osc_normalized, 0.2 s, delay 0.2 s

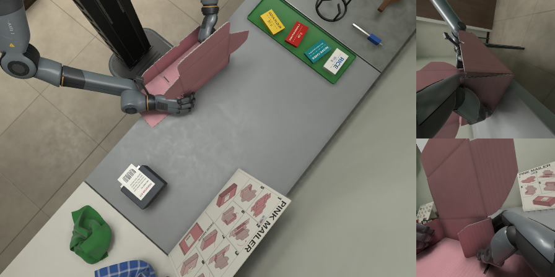R 508 -109 27, 16 83 -53, 94 3 33, 27, tips 17 24 124, 25 68 125, 6 68 124, -15 72 122. L 478 106 32, 72 2 -70, 3 100 6, 4, tips 15 -35 123, 24 -55 123, 6 -56 123, -13 -57 121. Base. Camera 767 -299 1011, -8 11 -99, 77 64 1

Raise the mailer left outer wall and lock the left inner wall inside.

[0.057, 0.011, 0.001, -0.007, -0.005, 0.058, 0.47, 0.000, 0.000, 0.000, 0.000, 0.000, 0.000, 0.000, 0.000, 0.000, 0.000, 0.000, 0.000, 0.000, -0.001, -0.005, 0.011, 0.005, 0.066, 1.00, 0.000, 0.000, 0.000, 0.000, 0.000, 0.000, 0.000, 0.000, 0.000, 0.000, 0.000, 0.000, 0.000, 0.000, 0.000]
